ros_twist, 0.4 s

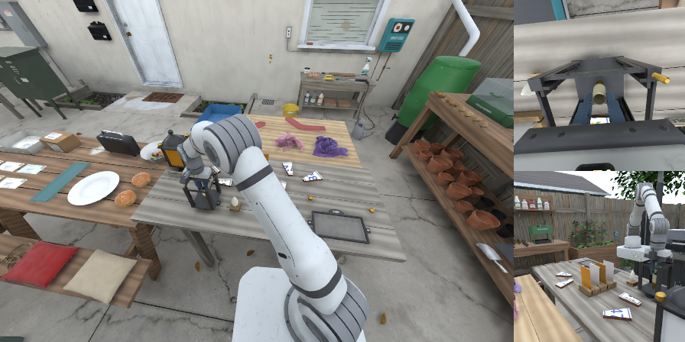R 491 445 121, 0 -1 -100, 8 100 -1, 24. Base. Camera 4 156 760, 69 5 -72, 7 -100 0

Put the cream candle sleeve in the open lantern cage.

twist: {linear: {x: 0.001, y: 0.000, z: -0.026}, angular: {x: 0.00, y: 0.00, z: 0.00}}
gripper: {position: 0.018}
cmd_vel: {linear: {x: 0.000, y: 0.000}, angular: {z: 0.000}}
